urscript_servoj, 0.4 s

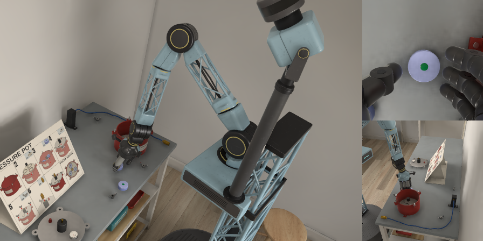R joints -6 46 21 133 54 -22 38, 538 193 37, 27 3 -96, 26 -96 4, 56, tips 0 -41 176, 30 39 178, 0 39 178, -30 38 178. Torso joints 593. Camera -314 1270 1355, 39 -72 -58, -77 -60 23
servoj([-0.0962, 0.8093, 0.3617, 2.3247, 0.9461, -0.3898, 0.6672])
rq_move(161)
set_thumb([0.000, -0.041, 0.176])
set_index([0.030, 0.039, 0.178])
set_middle([0.000, 0.039, 0.178])
set_ring([-0.030, 0.038, 0.178])
set_torso([0.593])

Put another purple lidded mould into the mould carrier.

servoj([-0.0855, 0.8336, 0.3715, 2.3209, 0.9222, -0.4097, 0.6821])
rq_move(160)
set_index([0.030, 0.038, 0.178])
